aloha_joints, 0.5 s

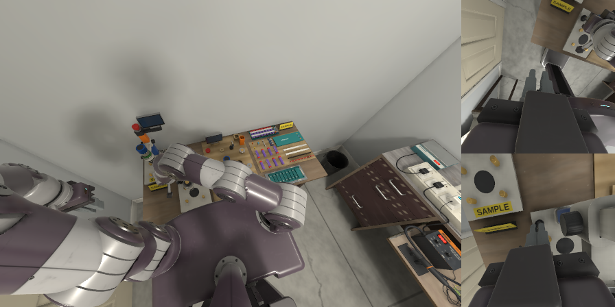R joints -54 74 1 78 -51 23 101, 416 187 108, 36 -3 -93, 0 -100 3, 4. L joints 47 -7 12 129 0 45 -39, 231 372 416, 1 0 -100, 14 -99 0, 13. Torso joints 921. Base. Camera 7 -16 932, 50 -14 -86, -27 -96 0
[0.821, -0.116, 0.215, 2.255, 0.006, 0.783, -0.685, 0.14, -0.946, 1.297, 0.024, 1.353, -0.896, 0.407, 1.768, 0.05, 0.921, 0.000, 0.000, 0.000]

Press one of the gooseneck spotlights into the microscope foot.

[0.822, -0.114, 0.215, 2.253, 0.006, 0.784, -0.685, 0.14, -0.947, 1.314, 0.025, 1.336, -0.897, 0.406, 1.768, 0.00, 0.921, 0.000, 0.000, 0.000]
